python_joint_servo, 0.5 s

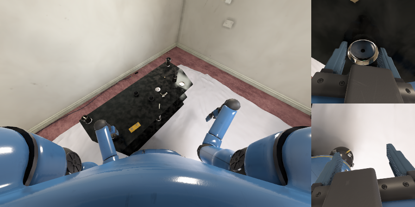R joints 35 9 101 0 -110 -35, 410 -450 570, 0 0 -100, 0 -100 0, 94. L joints 29 -12 103 0 -91 -13, 327 351 454, 0 0 -100, 27 -96 0, 65. Torso joints 407. Base. Head 0 58. Camera 99 0 1318, 52 0 -85, 0 -100 0
right.servo_j([0.618, 0.159, 1.764, 0.000, -1.922, -0.618])
right.gripper.move(0.094)
left.servo_j([0.505, -0.205, 1.796, 0.002, -1.587, -0.227])
left.gripper.move(0.065)
torso.move(0.407)
base.move(0.000, 0.000, 0.000)
head.move(-0.001, 1.021)

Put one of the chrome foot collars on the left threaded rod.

left.servo_j([0.507, -0.205, 1.835, 0.002, -1.626, -0.229])
left.gripper.move(0.049)
head.move(0.001, 1.021)
